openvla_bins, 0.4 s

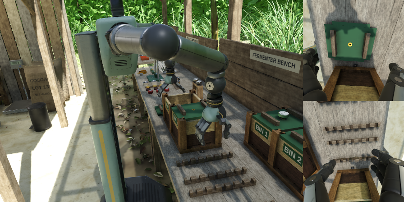R 257 150 896, 8 93 37, -98 13 -12, 90, tips 0 -55 145, 23 53 146, 0 53 147, -23 53 147. L 146 -51 1580, 8 92 38, 98 -14 11, 126, tips 0 95 132, 23 -93 134, 0 -93 134, -23 -93 134. Base. Camera 690, -8 -92 -38

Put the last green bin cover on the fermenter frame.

128 128 128 128 128 128 183 128 128 128 128 128 128 128 128 128 128 128 128 119 173 155 128 128 127 255 128 128 128 128 128 128 128 128 128 128 128 128 128 128 128
